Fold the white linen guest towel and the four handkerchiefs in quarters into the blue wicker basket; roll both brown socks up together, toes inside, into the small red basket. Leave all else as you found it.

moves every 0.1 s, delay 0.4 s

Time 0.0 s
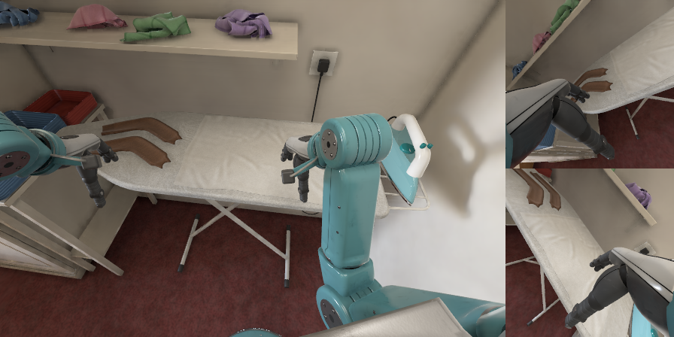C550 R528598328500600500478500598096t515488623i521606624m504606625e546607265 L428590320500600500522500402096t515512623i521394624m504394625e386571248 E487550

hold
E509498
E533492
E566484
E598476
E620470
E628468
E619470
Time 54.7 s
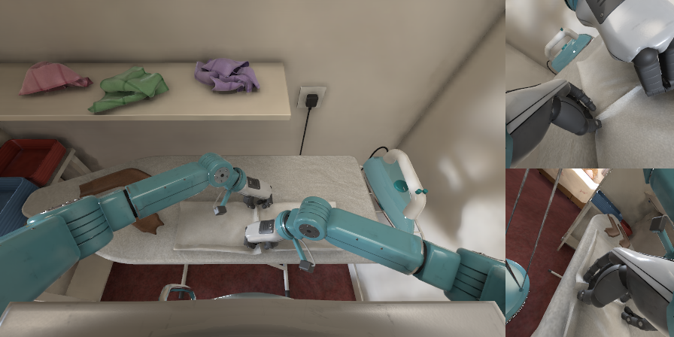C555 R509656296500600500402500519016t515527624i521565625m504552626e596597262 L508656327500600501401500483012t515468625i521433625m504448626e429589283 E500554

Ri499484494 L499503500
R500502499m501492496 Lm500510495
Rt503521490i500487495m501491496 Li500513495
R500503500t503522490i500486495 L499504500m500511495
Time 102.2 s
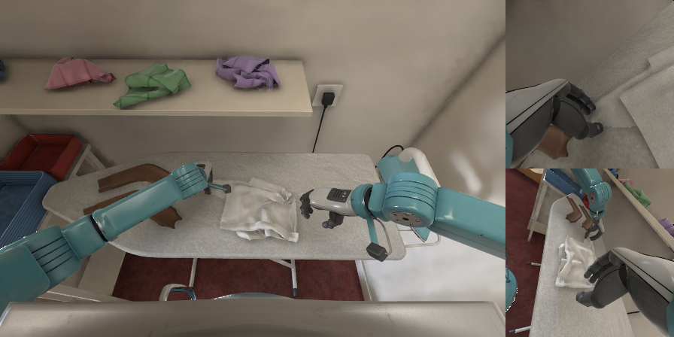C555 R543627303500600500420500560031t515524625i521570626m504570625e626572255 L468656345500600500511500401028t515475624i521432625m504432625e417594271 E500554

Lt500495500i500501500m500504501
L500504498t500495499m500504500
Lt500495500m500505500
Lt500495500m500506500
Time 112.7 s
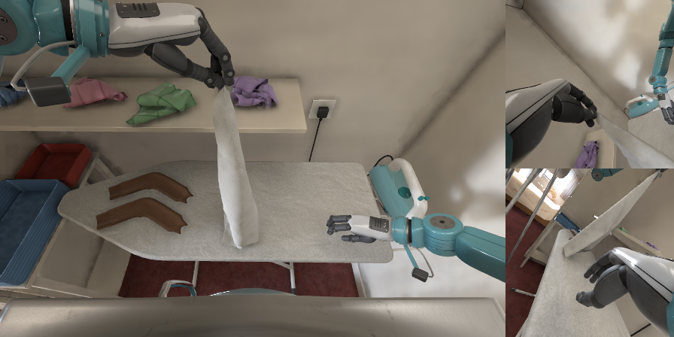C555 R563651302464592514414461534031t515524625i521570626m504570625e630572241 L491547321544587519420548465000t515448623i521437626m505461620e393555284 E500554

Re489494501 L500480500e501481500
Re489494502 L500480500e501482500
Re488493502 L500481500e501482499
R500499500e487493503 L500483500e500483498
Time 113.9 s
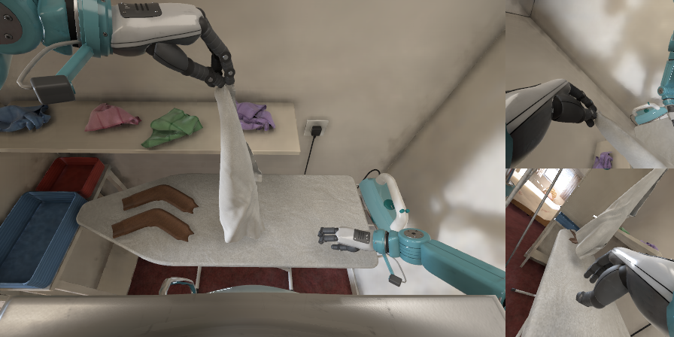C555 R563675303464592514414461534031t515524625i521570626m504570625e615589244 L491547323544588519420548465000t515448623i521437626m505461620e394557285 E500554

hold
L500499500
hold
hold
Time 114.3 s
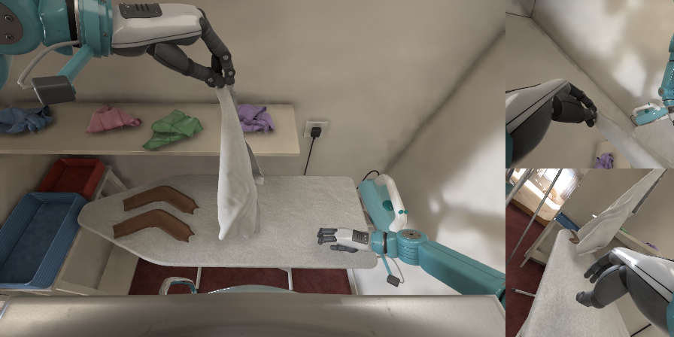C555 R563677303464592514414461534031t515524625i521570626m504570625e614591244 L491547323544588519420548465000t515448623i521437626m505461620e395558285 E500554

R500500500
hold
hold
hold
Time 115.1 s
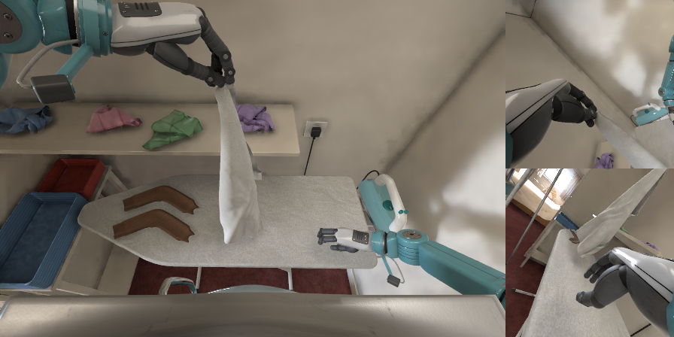C555 R563677303464592514414461534031t515524625i521570626m504570625e614591244 L491547323544588519420548465000t515448623i521437626m505461620e394558285 E500554

hold
hold
hold
hold
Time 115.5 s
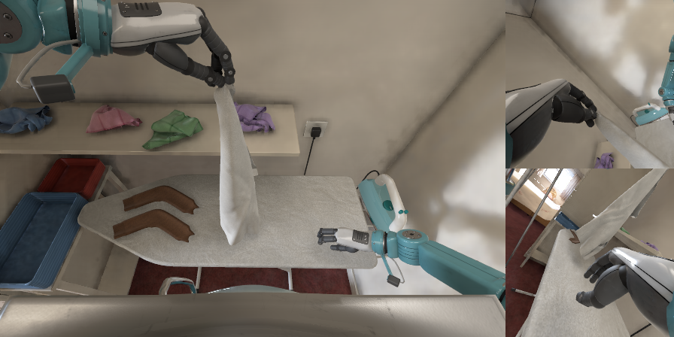C555 R563677303464592514414461534031t515524625i521570626m504570625e614591244 L491547323544588519420548465000t515448623i521437626m505461620e394558285 E500554

hold
hold
hold
hold
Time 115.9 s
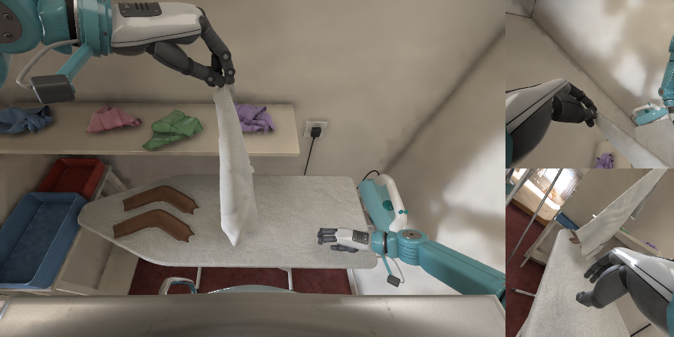C555 R563677303464592514414461534031t515524625i521570626m504570625e614591244 L491547323544588519420548465000t515448623i521437626m505461620e395558285 E500554

hold
hold
hold
hold
hold
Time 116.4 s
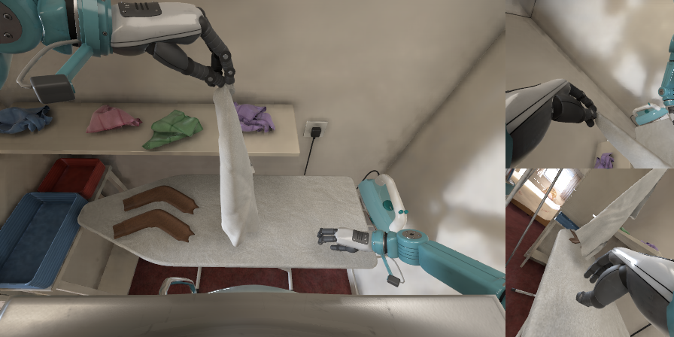C555 R563677303464592514414461534031t515524625i521570626m504570625e614591244 L491547323544588519420548465000t515448623i521437626m505461620e395558285 E500554

hold
hold
hold
hold
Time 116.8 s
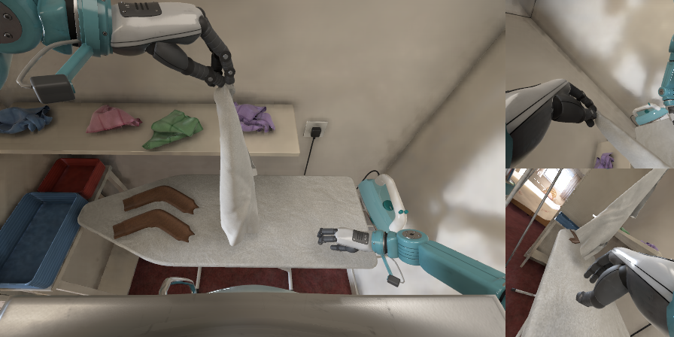C555 R563677303464592514414461534031t515524625i521570626m504570625e614591244 L491547323544588519420548465000t515448623i521437626m505461620e395558285 E500554

hold
hold
hold
hold
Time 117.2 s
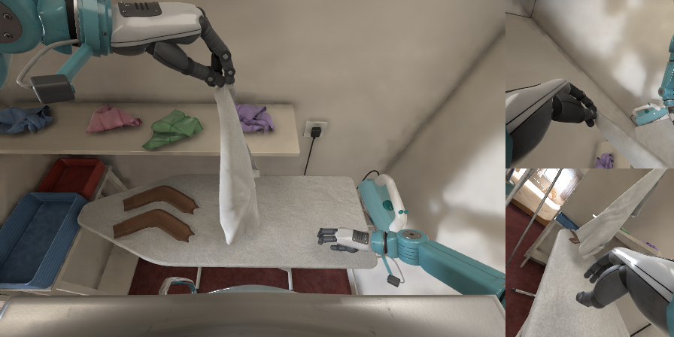C555 R563677303464592514414461534031t515524625i521570626m504570625e614591244 L491547323544588519420548465000t515448623i521437626m505461620e395558285 E500554

hold
hold
hold
hold
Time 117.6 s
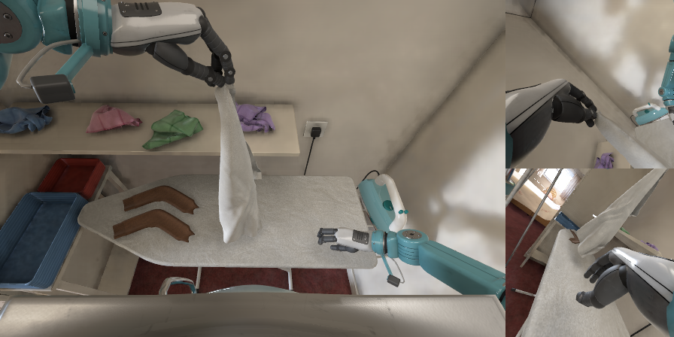C555 R563677303464592514414461534031t515524625i521570626m504570625e614591244 L491547323544588519420548465000t515448623i521437626m505461620e395558285 E500554

hold
hold
hold
hold
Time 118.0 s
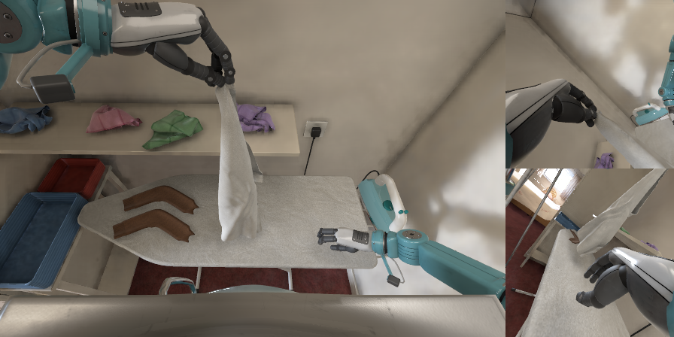C555 R563677303464592514414461534031t515524625i521570626m504570625e614591244 L491547323544588519420548465000t515448623i521437626m505461620e395558285 E500554

hold
hold
hold
hold
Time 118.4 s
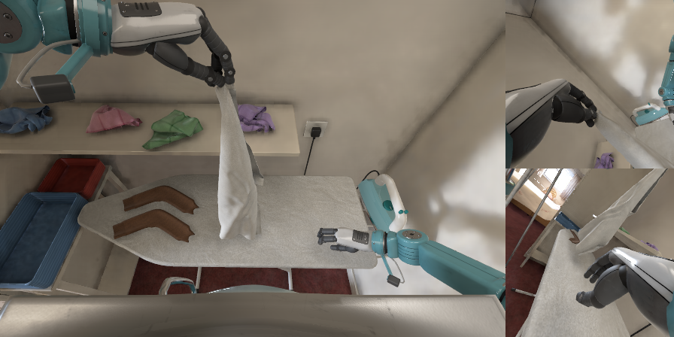C555 R563677303464592514414461534031t515524625i521570626m504570625e614591244 L491547323544588519420548465000t515448623i521437626m505461620e395558285 E500554

hold
hold
hold
L499499500501502500500
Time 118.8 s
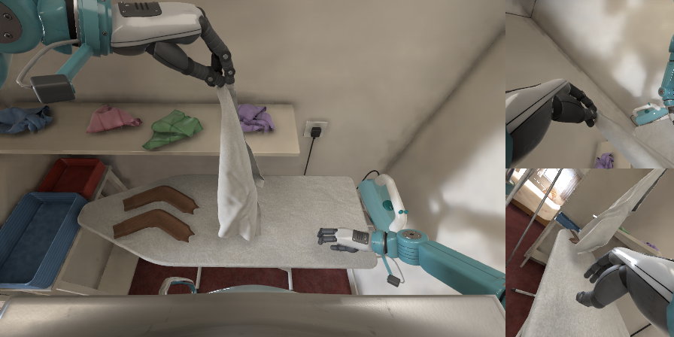C555 R563677303464592514414461534031t515524625i521570626m504570625e614590244 L491547323544588519420548465000t515448623i521437626m505461620e395558285 E500554

L499499499501505501500
L499499499500508501500
L499498499500510502500
L499498499501512502500
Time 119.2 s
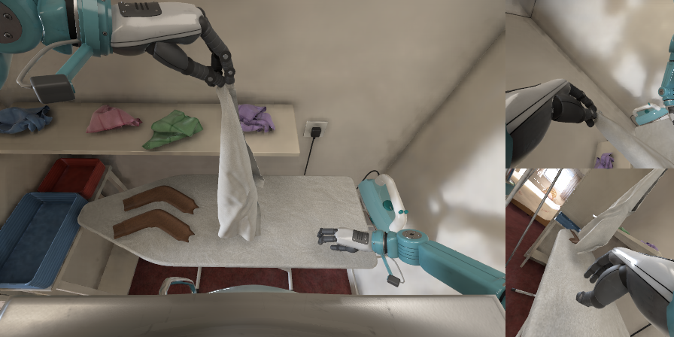C555 R563677303464592514414461534031t515524625i521570626m504570625e614590244 L491547323544587519419548466000t515448623i521437626m505461620e394558285 E500554

L499498498501514502500
L498498498500515502500
L498498499500515502500
L498498499501515502500
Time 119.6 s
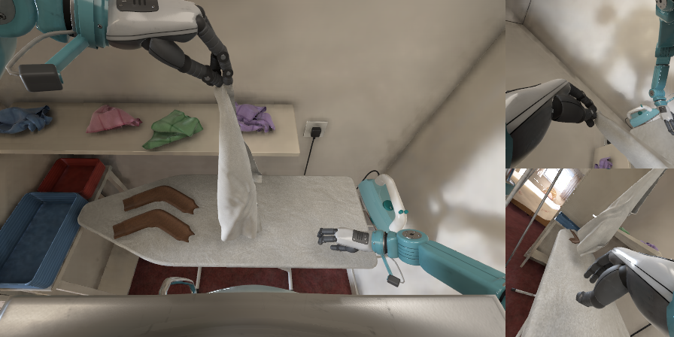C555 R563677303464592514414461534031t515524625i521570626m504570625e614591244 L490546322545588514415547477000t515448623i521437626m505461620e395557286 E500554

L499498499501515502500
L499498498501514502500
L499498498501514503500
L498498498500515503500
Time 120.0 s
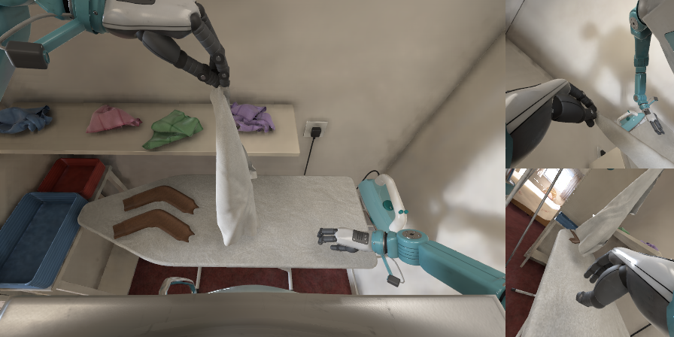C555 R563677303464592514414461534031t515524625i521570626m504570625e614590244 L490546321545589506411545494000t515448623i521437626m505461620e399557289 E500554

L498498499500515502500
L499498499501514502500
L499498498501514503500
L499498498501515503500
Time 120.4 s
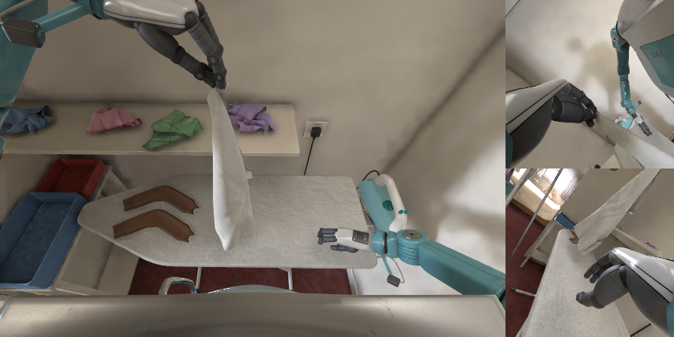C555 R563677303464592514414461534031t515524625i521570626m504570625e614590244 L489545320541591497411541518000t515448623i521437626m505461620e404556294 E500554

L499498498501515502500
L499498498500514502500
L499498498500514503500
L499498498501515503500
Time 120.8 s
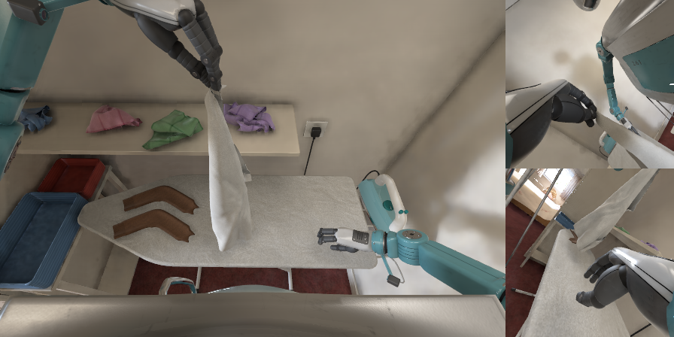C555 R563677303464592514414461534031t515524625i521570626m504570625e614590244 L488544319538592490415539535000t515448623i521437626m505461620e411553298 E500554

L500498499501515502500
L500498498501515502500e512486506
L499498498501515502500e508482505
L498498498501514503500e508480505
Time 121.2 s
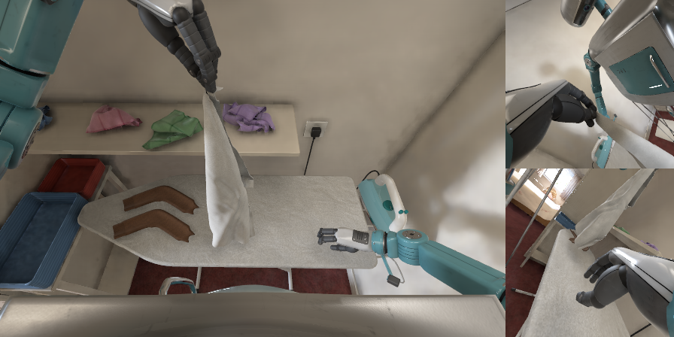C555 R563677303464592514414461534031t515524625i521570626m504570625e614590244 L487543318530594482425535556000t515448623i521437626m505461620e418550302 E500554

L499498498501514503500e510483504
L500498498501513502500e509485503
L500498498500511502500
L499498499500508502500e506487502
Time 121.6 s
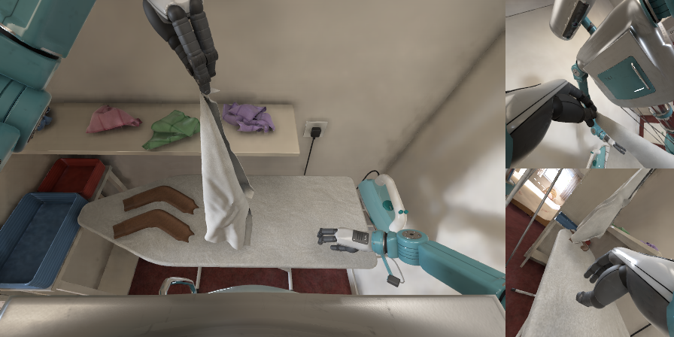C555 R563677303464592514414461534031t515524625i521570626m504570625e614591244 L487542317524594478437533570000t515448623i521437626m505461621e423544305 E500554

L499499499500506501500e500487500
hold
hold
hold
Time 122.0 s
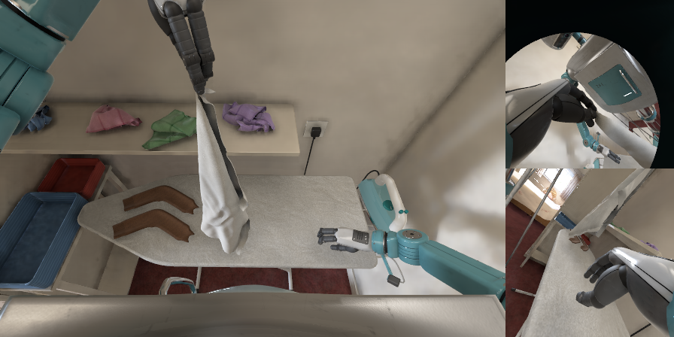C555 R563677303464592514414461534031t515524625i521570626m504570625e614590244 L486541316516595474452530582000t515448623i521437626m505461621e427538306 E500554

hold
hold
hold
hold
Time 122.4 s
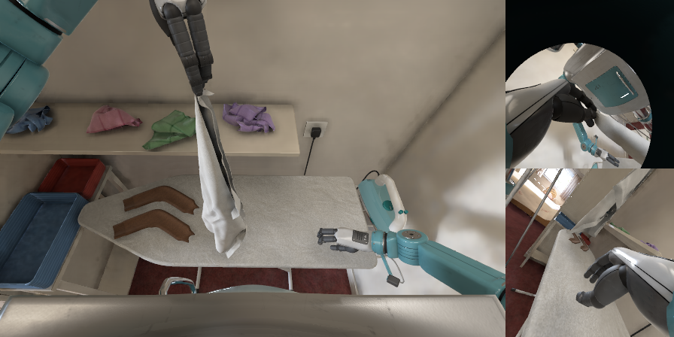C555 R563677303464592514414461534031t515524625i521570626m504570625e614591244 L486542316514595474455530584000t515448623i521437626m505461621e428535306 E500554

hold
hold
hold
hold
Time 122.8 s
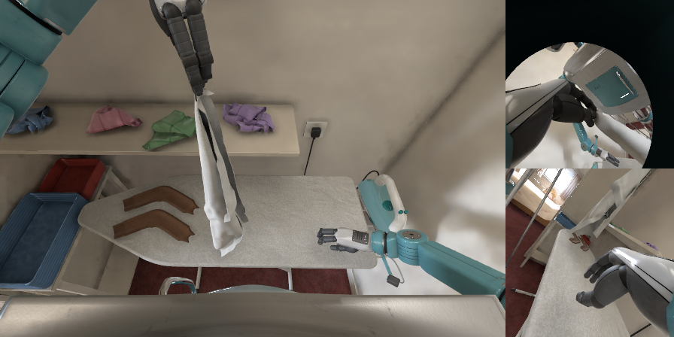C555 R563677303464592514414461534031t515524625i521570626m504570625e614591244 L486542316514595474454530584000t515448623i521437626m505461621e428535306 E500554

hold
hold
hold
hold
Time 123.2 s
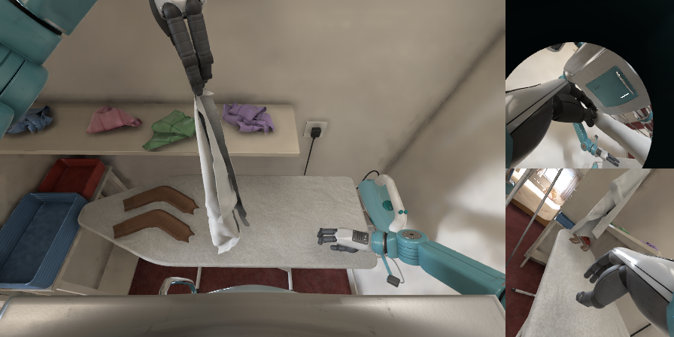C555 R563677303464592514414461534031t515524625i521570626m504570625e614591244 L486542316514595474454530584000t515448623i521437626m505461621e428535306 E500554

hold
hold
hold
hold
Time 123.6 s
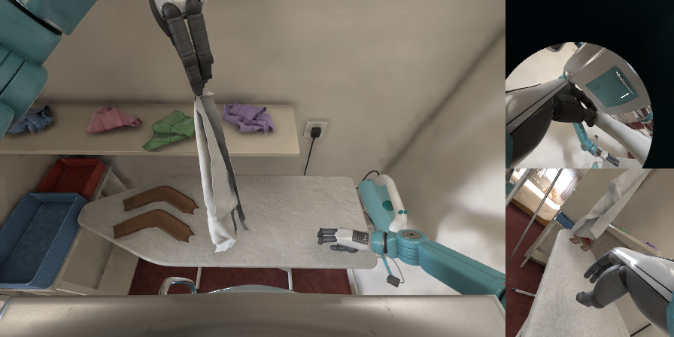C555 R563677303464592514414461534031t515524625i521570626m504570625e614591244 L486542316514595474454530584000t515448623i521437626m505461621e428535306 E500554

hold
hold
hold
R498497499499501502500t500498500i500502500m500502500
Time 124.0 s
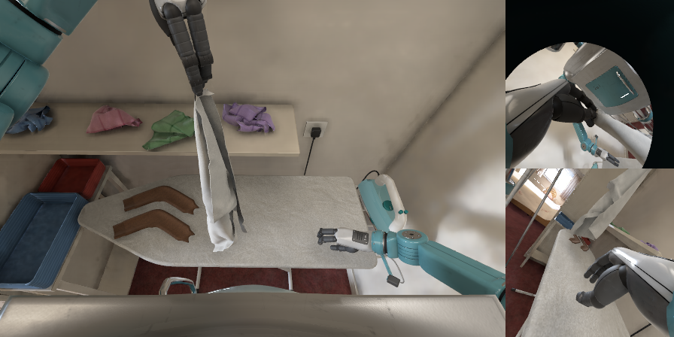C555 R563677303464592514414461534031t515524625i521570626m504570625e614591244 L486542316514595474454530584000t515448623i521437626m505461621e428535306 E500554

R496493499497503504500t500497500i500503500m500503500
R494490499496506505500e501501490
R491487498494508507500e501503485
R488485497492509509500e500503484 L500500500
R487484497492510510500e499503484
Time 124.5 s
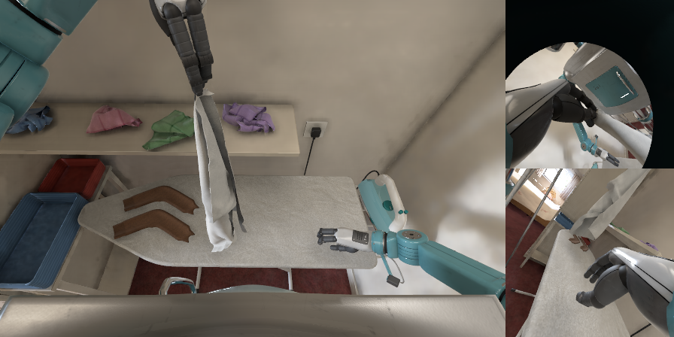C555 R563677303463592514415461535032t515524625i521570626m504570625e614591244 L486542316514595474454530584000t515448623i521437626m505461621e428535306 E500554

R486485498492511510500e497503484
R485486498491511511500
R484487498491511511500
R484488498492511511500e493506484
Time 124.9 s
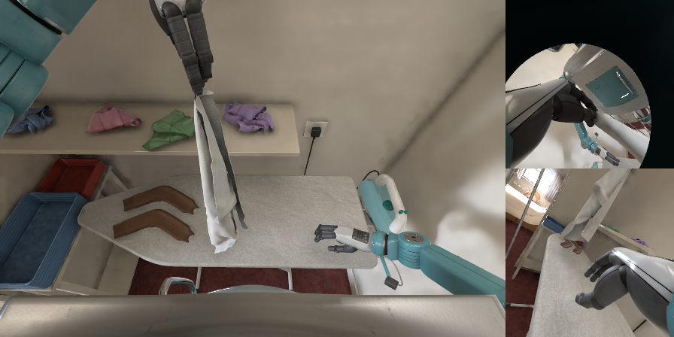C555 R559671302455589510424456548037t515521625i521573626m504573625e615591239 L486541316514595474454530584000t515448623i521437626m505461621e428535306 E500554

R484490498492511510500e490508481
R484491498491512510500e489508482
R484491499491512510500e489507485
R483492499492511511500e487508486
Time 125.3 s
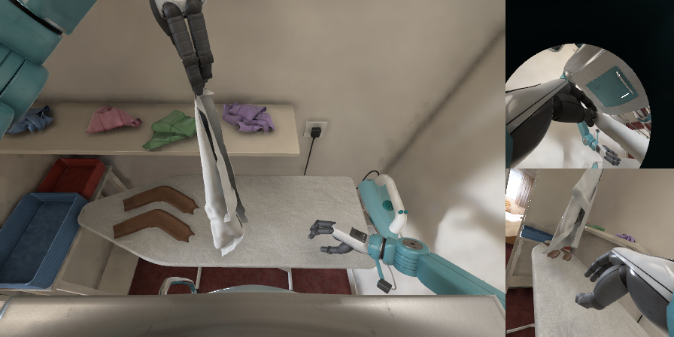C555 R552664301443582507440453565037t515521625i521573626m504573625e614592233 L486542316514595474454530584000t515448623i521437626m505461621e428535306 E500554

R482494499492511511500e485509485
R482495499491511510500e484508486
R482495499491511510500e483508486
R482496499491511510500e481508485
